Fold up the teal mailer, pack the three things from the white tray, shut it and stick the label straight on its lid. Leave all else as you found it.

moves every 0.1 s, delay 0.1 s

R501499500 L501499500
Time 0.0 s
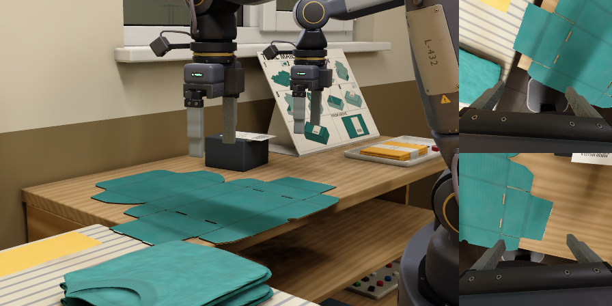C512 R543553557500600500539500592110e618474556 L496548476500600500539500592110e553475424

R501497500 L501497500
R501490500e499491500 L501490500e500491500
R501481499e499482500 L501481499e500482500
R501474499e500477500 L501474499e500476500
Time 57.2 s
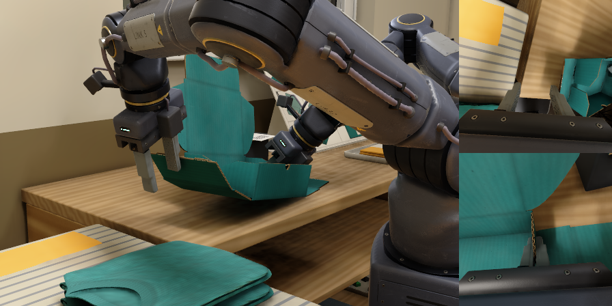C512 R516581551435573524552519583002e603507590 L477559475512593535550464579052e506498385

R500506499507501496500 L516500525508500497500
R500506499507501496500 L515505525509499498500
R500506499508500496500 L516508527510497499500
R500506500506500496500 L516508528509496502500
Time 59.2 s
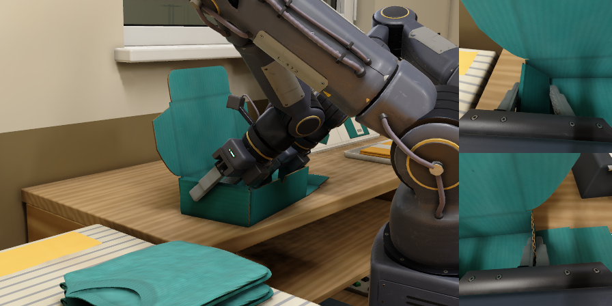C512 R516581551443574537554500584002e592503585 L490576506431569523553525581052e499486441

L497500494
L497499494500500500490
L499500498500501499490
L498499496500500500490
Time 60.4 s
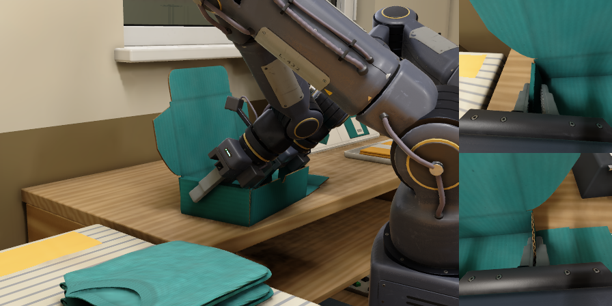C512 R516581551443574536554500584002e593503585 L488575503430568522553529580018e500484438

L500504499509498495500
R501504500500500500500 L500506500514498492500
R500501500 L501511500515498491500
R501499500 L501512500511498493500
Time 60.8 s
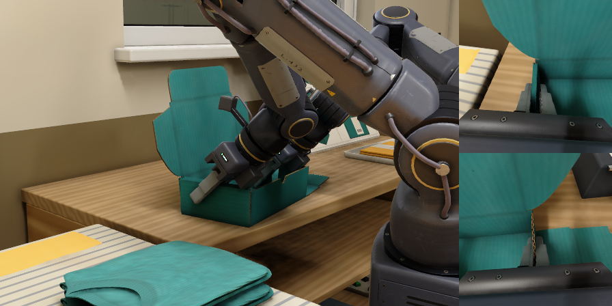C512 R516581551443574537554500584002e592503585 L488576503436570531554512583012e500484431

hold
R500499500
L500511499499500499500
hold
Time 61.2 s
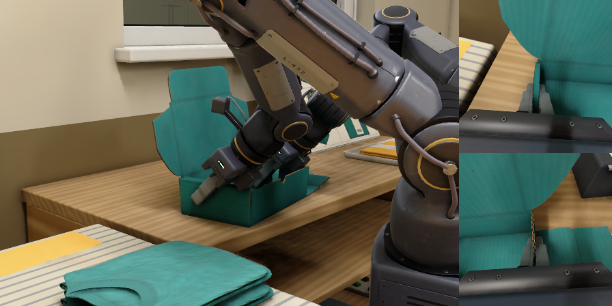C512 R516581551443574536554500584002e593503585 L488576503440570538554500584008e499485426

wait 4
R500499501
hold
hold
R499499501500500500540
hold
R500499501
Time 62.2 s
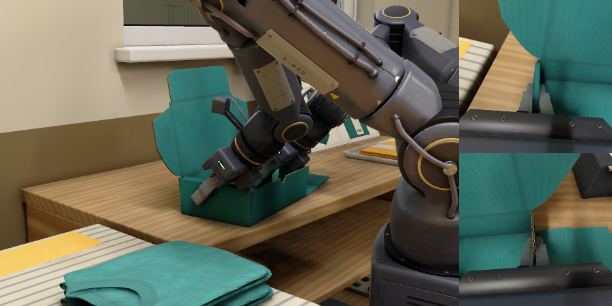C512 R516581551443574536554500584003e593503585 L488576503440570538554500584008e499485426

hold
hold
hold
R503497497
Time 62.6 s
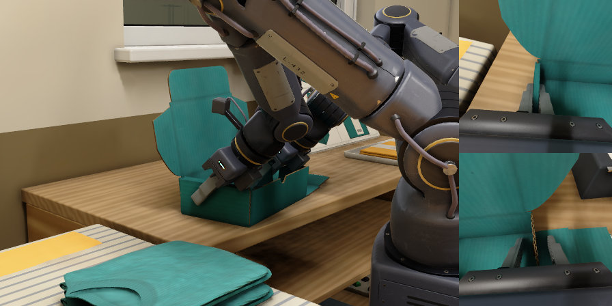C512 R516580551443574536554500584042e593503585 L488576503440570538554501584008e499485426

R514489489501500502500
R521483480
R510486470501500502500
R496489467499499500500
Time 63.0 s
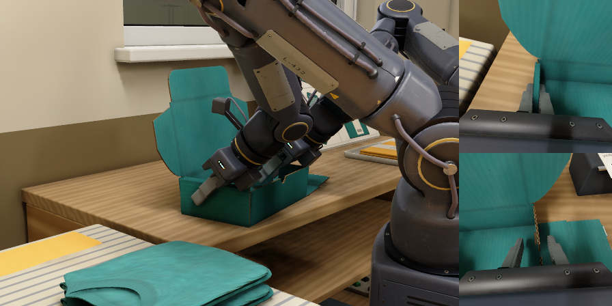C512 R521576546442572537554500584042e594500584 L488576503440570538554501584008e499485426

R497478483494497496500e507487495
R508463504489496492510e549474506
R520457525486496490500e576472510 Le492511501
R525459536484497488500e581481508 L500511499501500498500
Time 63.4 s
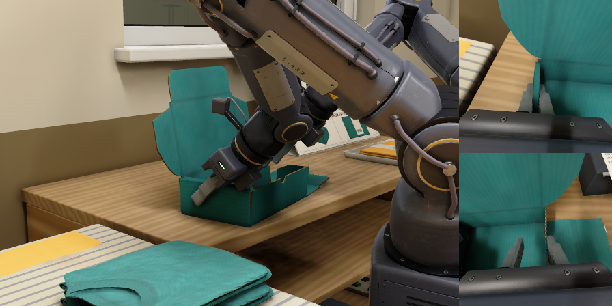C512 R522565541446579527551505586042e597494581 L488576503440570538554501584008e499485426

R527465544484498487500e573495508 L500511499505500496500
R528471548483498487500e559509508 L499512498509500493500
R529481552484498486500e544519511 L499512497513500490500
R529489556484498486500e529524512 L498511497514500489500
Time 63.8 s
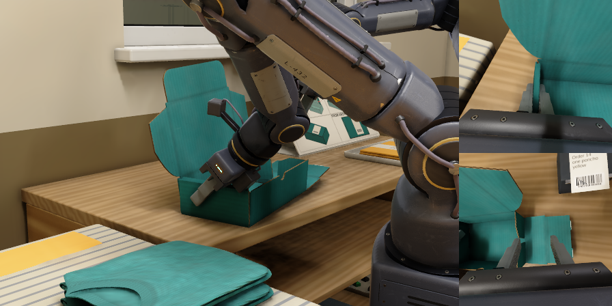C512 R533551560460592505550516585052e626490585 L488576503443570544553491584008e499487422

R527500555485498485500e515525512 L499511498513500490500
R525512551486499486500e506525512 L499511498512500491500
R513529527491500491500e498524511 L500510500507500494500
R500538503e494519509 L501510501
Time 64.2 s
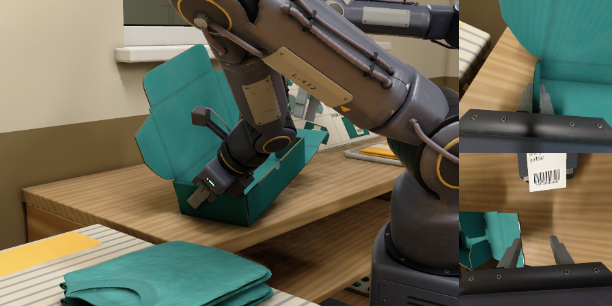C512 R544553580478596485552525582052e635500589 L487576501451567556551469580008e499490409

R493529489500500499500e491513506
R492512487500500500500e492505503 L501510502499500499500
R493500489497500502500 L502510502497500500500
R494494491495500504500 L502510503494500502500
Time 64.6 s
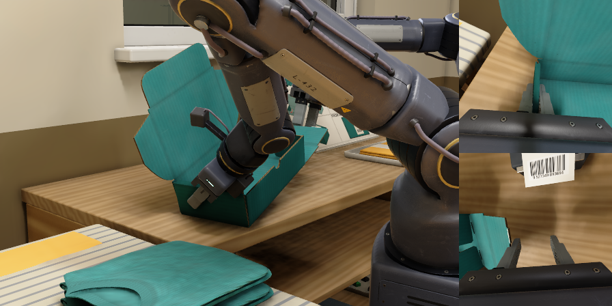C512 R542562577479596483552525582052e632506592 L487576501451567556551470581008e499491408

R492492487493500505500 L502511503493500502500
R489491483493500504500 L502511503493501502500
R486492478492500504500 L502512503493500503500
R485494477493500505500 L502512502492500503500
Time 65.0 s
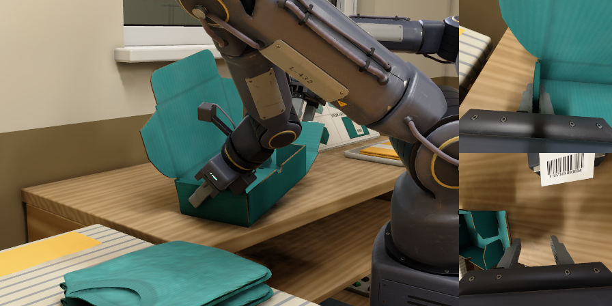C512 R538559571473593474550536579052e632508593 L488576502447569549553481583008e499488414

R485499476493501506500e495512504 L502512502492500503500
R484503476494501506500e495514505 L502513502492500503500
R483508475495502508500e495514504 L501513501492500503500
R481509474496503509500e496510503 L501513501492500503500
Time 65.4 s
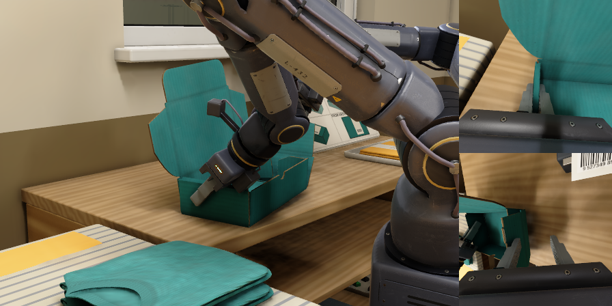C512 R532559561465587466547548574052e629512594 L488576503442570542554494584008e499486421

R480506474500505509500e493502501
R479503474504506509500
R482506480506508511500
R487510488508509512500
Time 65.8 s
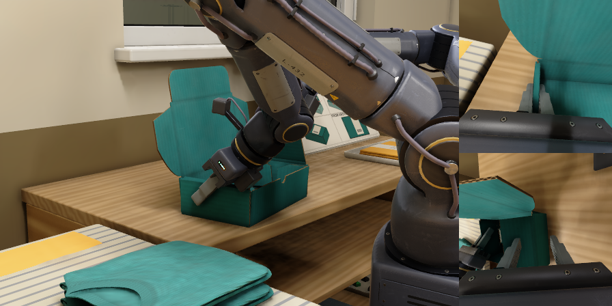C512 R523562551451582471546553572052e626512594 L488576503440570538554500584008e499486426

R487515490510509512500e491478492
R485519487515509510500e475474489
R487520489525508504500e454473485
R489517493534507498500e435477479
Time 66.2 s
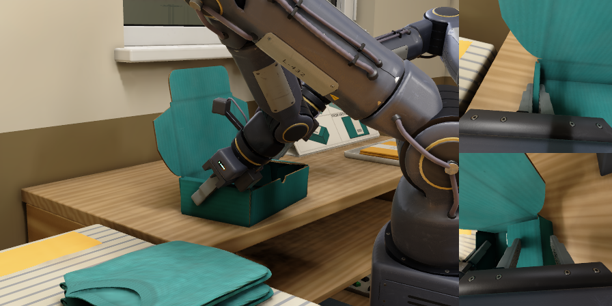C512 R518568546436577492547547575052e621503591 L488576503439570538554501584008e499486426

R491514498540505495500e426484474
R494512501541503493500e425491468
R497510504539501489500e431496464
R501508507533500487490
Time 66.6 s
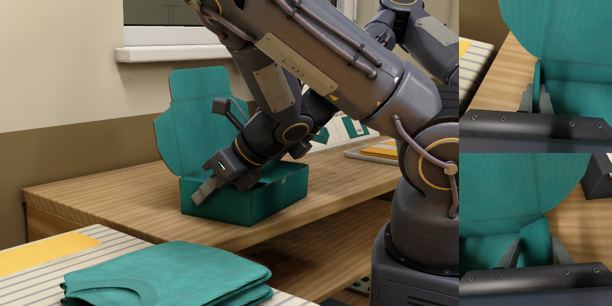C512 R515574545443573538553498585053e593496581 L488576503439570538554500584008e499486426

R502506507521500490460
R503505506510500494490 L500513499
R502504505503500497490
R500505501499499499490
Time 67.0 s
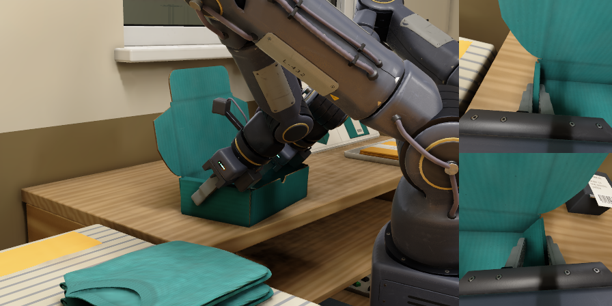C512 R517574549452566558552469580028e579495572 L488576503439570538554501584008e499486426

R498506498498499499490
R499505500499500499490
R499505499499500499491
R499505500500501499491
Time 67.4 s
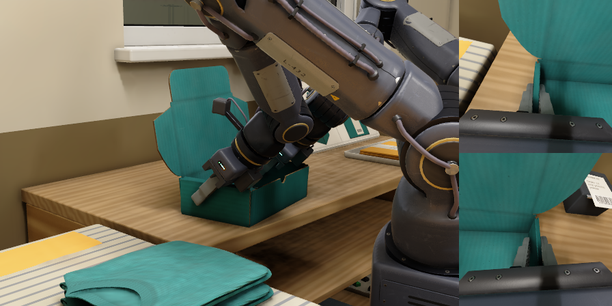C512 R518574550451567556551470581018e582494573 L488576503439570538554501584008e499486426

R499505500500501499491
R499505500498501500500
R499507499493501503500
R498509499487501507500
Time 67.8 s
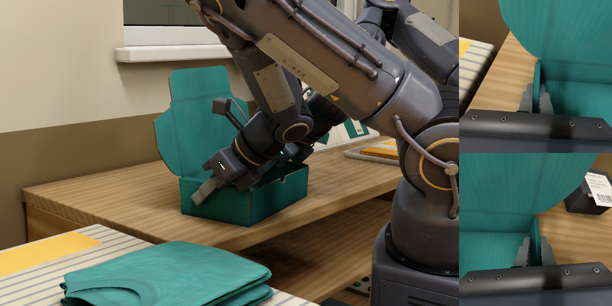C512 R518574550449567554552474582016e583493574 L488576503439570538554500584008e499486426

R498514498483501509492 L500512499
R498516498484500509493 L500510499
R498516498490500504495
R499516499496501499495
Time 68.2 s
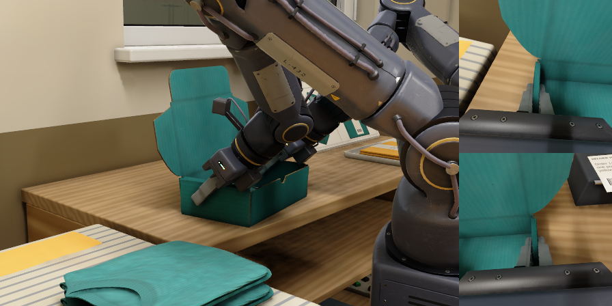C512 R518574550438569539553500585009e593495581 L488576503439570538554500584008e498486426

Re494512504
hold
hold
R498519499498500498508 L499514499499500498508
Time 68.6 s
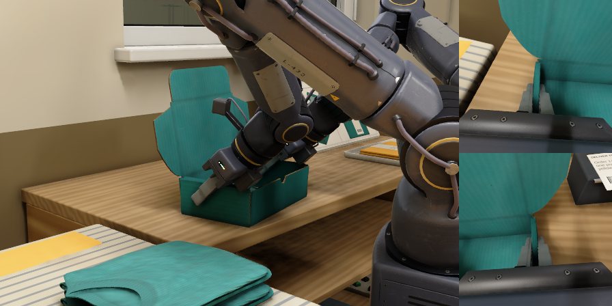C512 R518575550439569539554500584008e594496582 L488576503439570538554500584008e498486426

R498522500 L499517500
R498525500498499497500 L499520500
R498528500 L499522500
R497501501500500500500 L497501501500500500500
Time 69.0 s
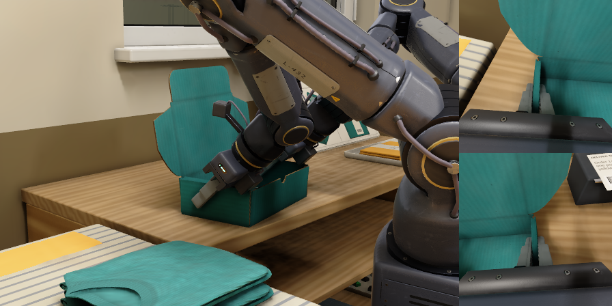C512 R518577550440570539553499585009e593496582 L489578503440570538553501584009e498487426

R496489501501500501508 L497496501
R497491501 L498497501501500502508
hold
hold
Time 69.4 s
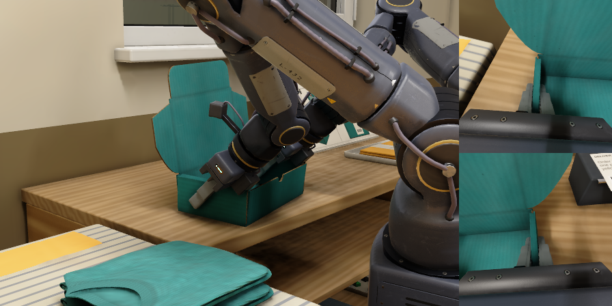C512 R517576550439569540553498585009e593496581 L488578503440570538554500584009e498487425

R502503498498500500500 L501503499499500500500
R502509498497500499500 L500505499
R501510498497500499500 L500507499
R501509499 L499508499
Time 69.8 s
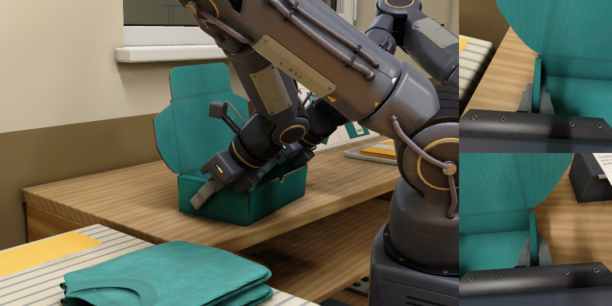C512 R517577550440570538554500584009e593497582 L488578503441571537554500584009e498487426

R501508498 L500509499
R501509498 L500510499501500502500
R501510498 L500511499
R501511498 L500512499
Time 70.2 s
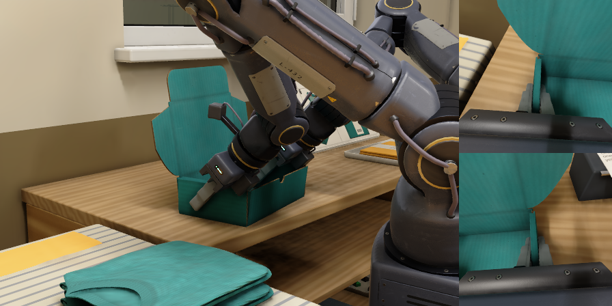C512 R517578550441571538554500584009e593498582 L488579504441572537554500584009e497487426

R501511498
hold
hold
hold
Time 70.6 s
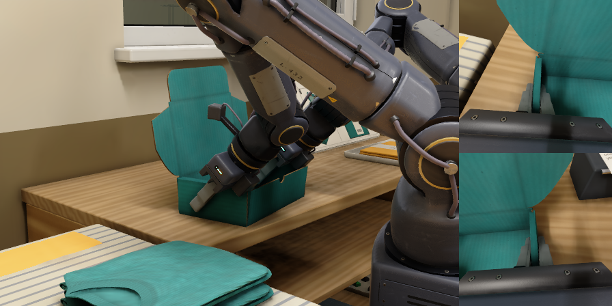C512 R517579550441572538554500584009e593498582 L488579504442573536553501585009e497488427

hold
hold
hold
hold
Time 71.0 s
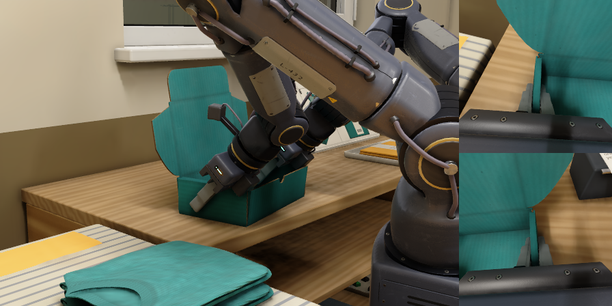C512 R517579550441572537554500584009e593498582 L488579504442573536553500585009e497488427

hold
hold
hold
hold
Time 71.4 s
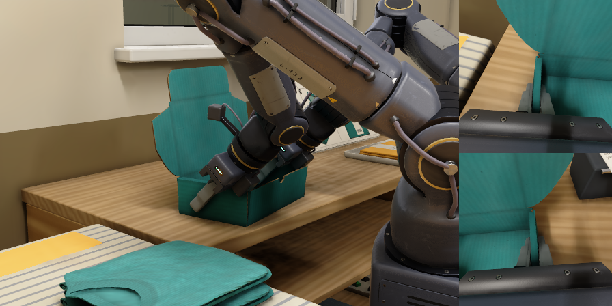C512 R517579550441572538554500584009e593498582 L488579504442573536553501585009e497488427

hold
hold
hold
hold
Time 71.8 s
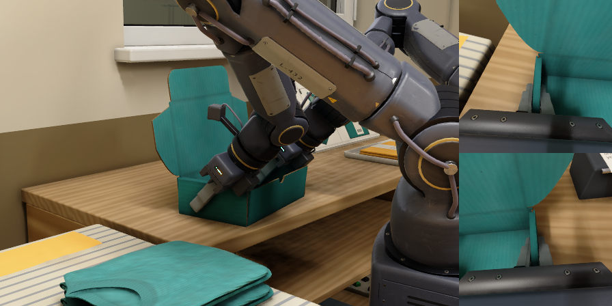C512 R517579550441572538554500584009e593498582 L488579504442573536553501585009e497488427

hold
hold
hold
hold
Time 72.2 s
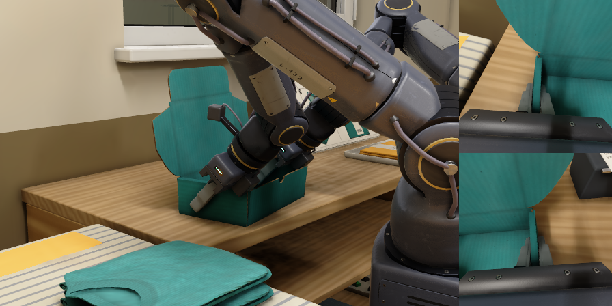C512 R517579550441572538554500584010e592498582 L488579504442573536553501585009e497488427

hold
hold
hold
hold
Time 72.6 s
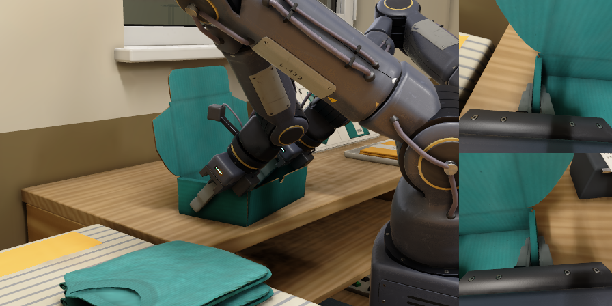C512 R517579550441572538554500584010e592498582 L488579504442573536553501585009e497488427

R501509499501499502522 L500509499502500503523
hold
hold
hold
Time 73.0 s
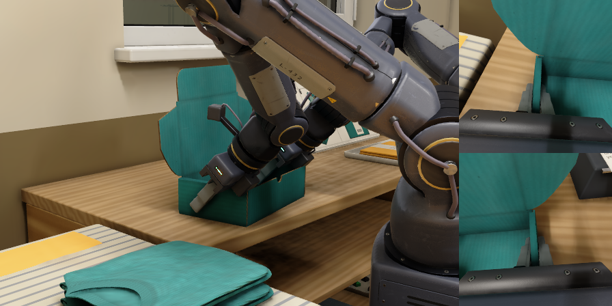C512 R517579550441572538554500584009e592498582 L488579504442573536553500585016e497488427

hold
R501508499 L499509498
hold
R501510500 L499511498
R501512500 L499512498
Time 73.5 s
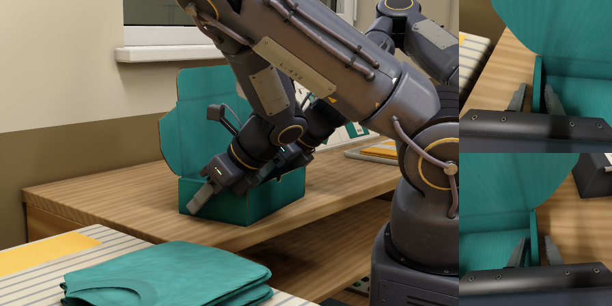C512 R517579550441572536553501585032e593498582 L488580504443573537554500584032e497488426

hold
L499512498
hold
hold
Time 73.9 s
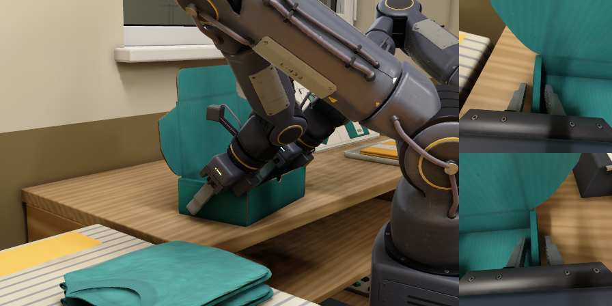C512 R517579550441573535553501585032e593498582 L488580504443574536554500584032e497488426

R501491501 L498491498
R502472501502501502500e512483496 L499473498500499504500
R505462500499501496500e520477495 L502462496497499498500
R512466497493501487500e522476494 L508465493492499489500e530468482
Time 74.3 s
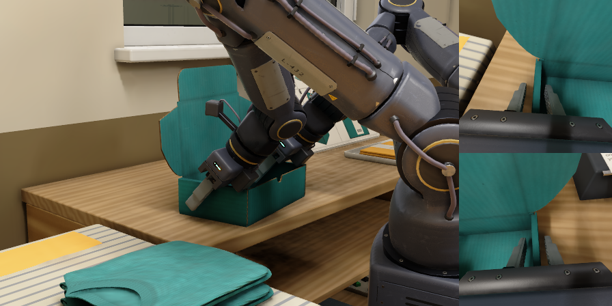C512 R517575550442573535553501585032e596495581 L488576503443574536553501585032e501484425

R513471494489500482500e520479494 L511469491489500483500e524477481
R518473491486500479500e516484495 L515472488487500479500e517486483
R524475490485500477500e511492498 L520474484486500476500e509493487
R530478488484500474500e505499501 L525478480485500473500e501500491
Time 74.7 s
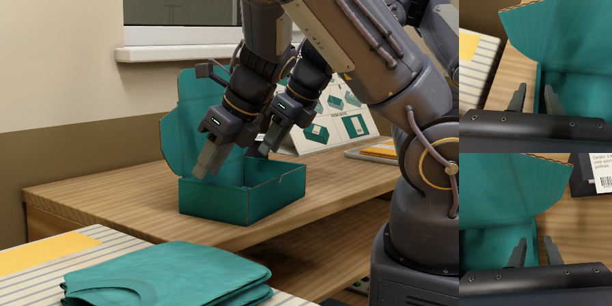C512 R523562548461589524554500584032e604486579 L492562499460589522553502585032e511473417

R537480486482500471500e499505504 L530480474483500470500e494506495
R533486487484499476500 L526486477485500475500
R518494493492500487500 L514493488492500487500
R506499498498500496500
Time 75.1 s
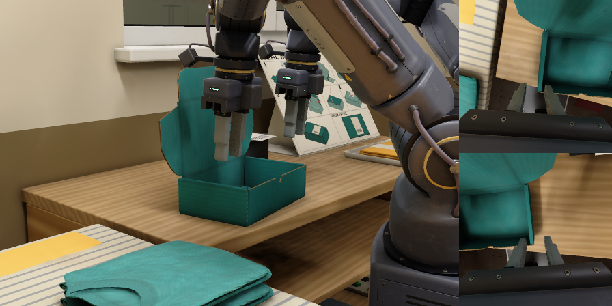C512 R535554543495600502553501585032e606487580 L502554490496600502554501584032e511474414

hold
R501501500500500500500
hold
hold
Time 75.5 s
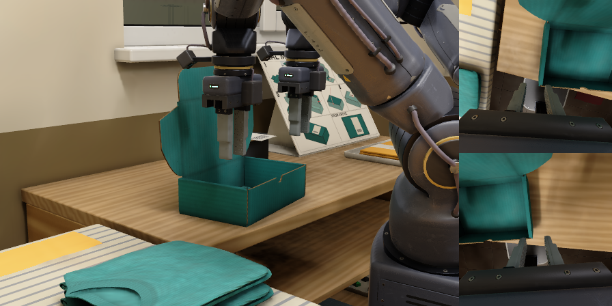C512 R537554542499600500553501585032e605487580 L503554490500600499553501585032e510475415

R501502499
hold
hold
hold
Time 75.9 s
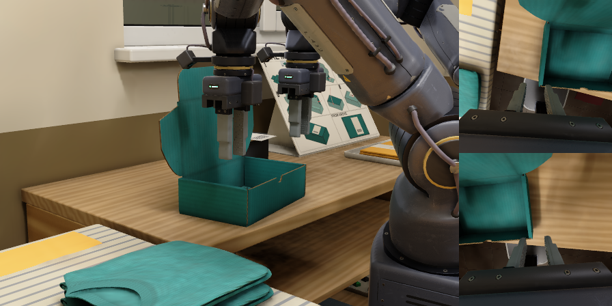C512 R537554542499600500553501585032e605487580 L503554490500600499553501585032e510475415

L501500499 B500498500
R501500500 B503489498
B506474495
B510459491
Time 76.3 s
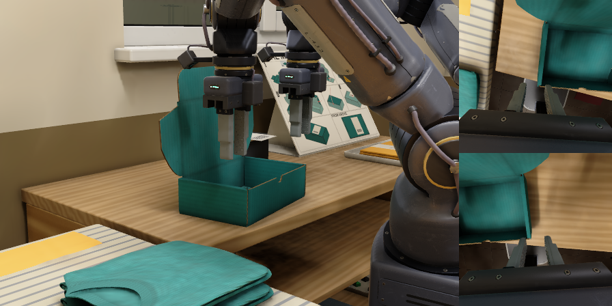C512 R538554544499600500554500584032e606487581 L504554492500600500554500584032e511475416

B512449489
B513444489
B513446490
B511452490
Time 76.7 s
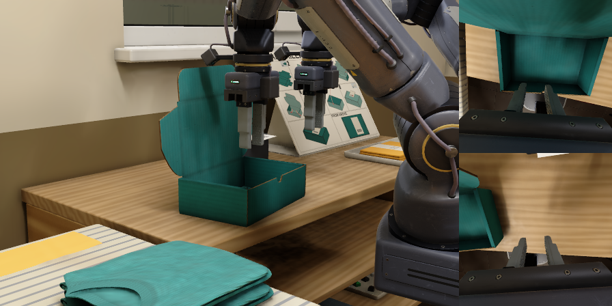C512 R549554567499600500556501583032e617487600 L513554516500600499556501583032e517475437

B508465492
B504481496
hold
hold
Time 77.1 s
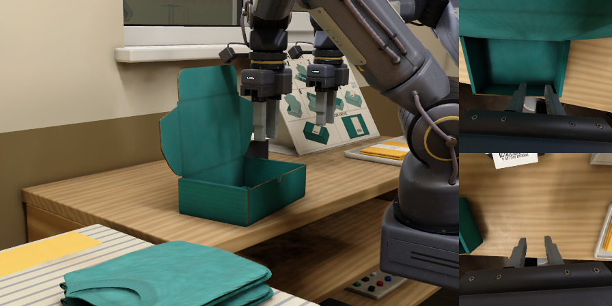C512 R556554581499600499558501582032e626487614 L519554530499600499558501582032e522474454

hold
hold
hold
hold
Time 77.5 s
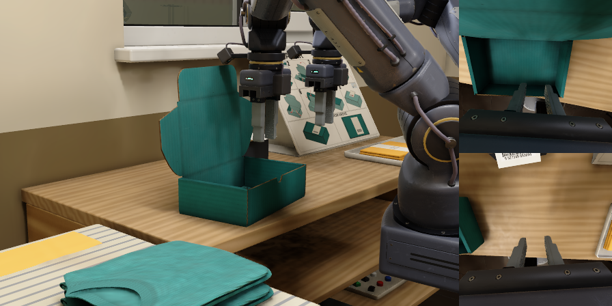C512 R555554580499600500558501582032e625487614 L519554529500600499558501582032e522475454

hold
R520499519500501500500 L518499520500501500500
R538499538e551495504 L536500540
R550500551500502500500e564495501 L547500552500502500500
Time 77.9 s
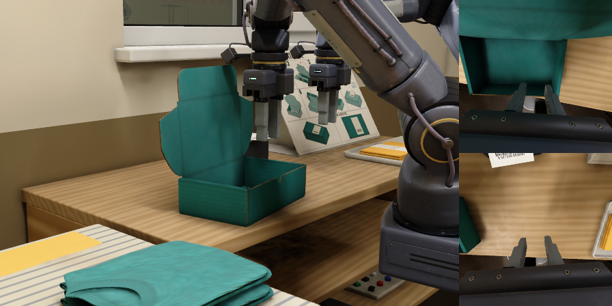C512 R560554584499600500558501581032e629487615 L523554534500600499558501581032e521475456

R548501548500502500500e560497496 L545500550500502500500
R548501547e558497491 L544500550501502500500
R547501547500502500500e552499488 L544501549501502500500
R548501548501502499500e548502487 L544502550501502500500
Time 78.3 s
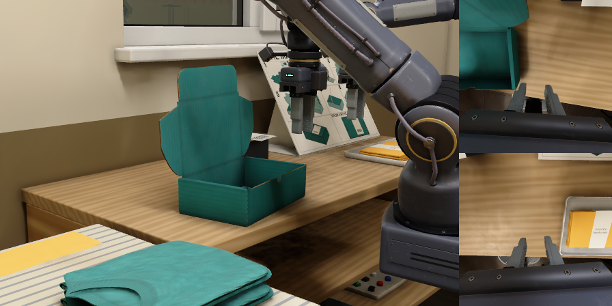C512 R579555604499600499560501580032e655485613 L542554555500600499560501580032e518478479

R549502549501502499500e543505486 L544503550
R547503546500502499500e537507488 L543503548501502500500
R547503547500503499500e534508489 L544503549
R546504546e529510491 L543504548501502500500
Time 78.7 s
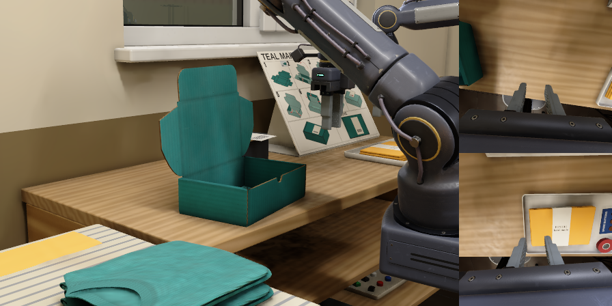C512 R599556625499600499562501578032e674487607 L560556576499600499562501578032e524484504

R546506546501502500500e525512493 L542506548501502500500
R547508547501502500500e522514495 L543508549501502500500
R546511546501502499500e518516499 L542511548501502500500
R544519543501502499500e515520503 L540519545501502499500
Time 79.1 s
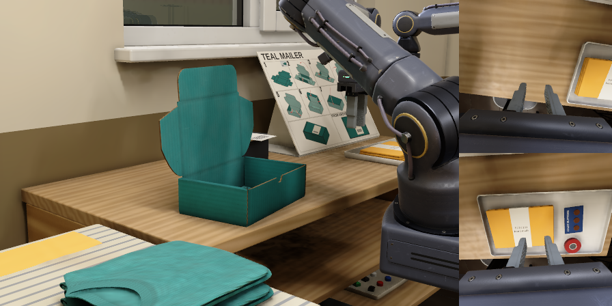C512 R619559644499600500564501576032e685491604 L578559596499600499564501577032e538491526

R537524536e511521505 L533524538501502499500
R523518522 L520519524
R509507508
L499498499501500500500
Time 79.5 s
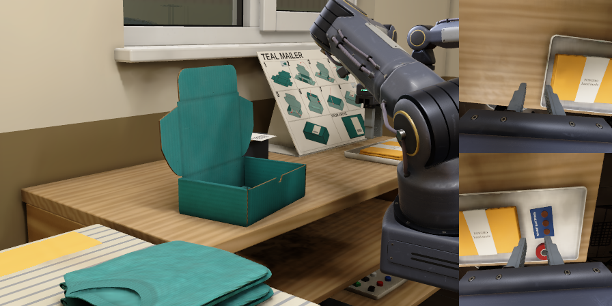C512 R632567657500600500565501576032e690499605 L590567610500600499566501575032e554502540

L499499498
R499499499500501500500
hold
hold
